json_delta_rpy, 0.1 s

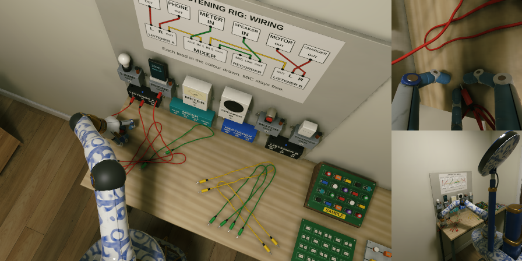R 573 271 11, 40 -38 -83, -59 59 -55, 27, tips 0 -21 133, 19 11 132, -19 11 132. Base. Camera 199 -172 1282, 35 13 -93, 38 -92 1

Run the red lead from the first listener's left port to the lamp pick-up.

{"arm": {"position": {"x": -3.1, "y": 4.0, "z": 0.4}, "rotation": {"roll": 0.0, "pitch": 0.0, "yaw": -3.0}}}
